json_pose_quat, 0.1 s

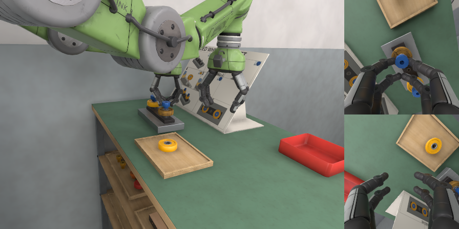R 475 -284 139, 0 0 -100, 0 100 0, 55, tips 18 -36 147, 18 35 147, -18 35 147, -18 -35 147. L 562 -72 91, 0 0 -100, -45 89 0, 22, tips 18 19 147, 18 -19 147, -18 -6 142, -18 6 142. Base. Camera -149 -426 323, 86 40 -33, 44 -90 5
{"right": {"position": [0.475, -0.284, 0.139], "rotation": [0.001, 0.000, 1.000, -0.001], "gripper": 0.055, "thumb": [0.018, -0.036, 0.147], "index": [0.018, 0.035, 0.147], "middle": [-0.018, 0.035, 0.147], "ring": [-0.018, -0.035, 0.147]}, "left": {"position": [0.562, -0.072, 0.091], "rotation": [0.001, 0.230, -0.973, -0.001], "gripper": 0.022, "thumb": [0.018, 0.019, 0.147], "index": [0.018, -0.019, 0.147], "middle": [-0.018, -0.006, 0.142], "ring": [-0.018, 0.006, 0.142]}, "base": [0.000, 0.000, 0.000]}

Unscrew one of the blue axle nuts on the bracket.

{"right": {"position": [0.476, -0.284, 0.139], "gripper": 0.056, "index": [0.018, 0.035, 0.146], "middle": [-0.018, 0.035, 0.146], "ring": [-0.018, -0.035, 0.146]}, "left": {"position": [0.556, -0.065, 0.091], "rotation": [0.001, 0.474, -0.881, -0.001], "gripper": 0.008, "thumb": [0.018, 0.008, 0.143], "index": [0.018, -0.006, 0.142], "middle": [-0.018, -0.007, 0.142], "ring": [-0.018, 0.007, 0.142]}}
